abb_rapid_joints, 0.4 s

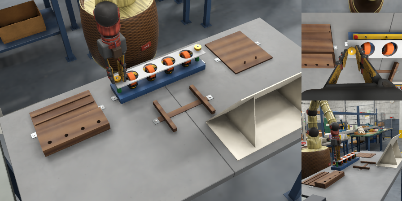R joints 40 8 35 98 0 39 -28, 422 -331 112, 0 -1 -100, 20 98 -1, 28. Torso joints 255. Camera 1237 -832 992, -53 43 -73, 67 74 -5
MoveAbsJ [40.2,7.6,35.1,97.9,-0.2,38.8,-28.4], vmax, fine, tool0;
g_MoveTo 27.7;
Set_torso [255.2];

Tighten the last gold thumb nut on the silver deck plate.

MoveAbsJ [40.7,8.0,34.9,97.5,-0.1,39.3,24.6], vmax, fine, tool0;
g_MoveTo 17.3;
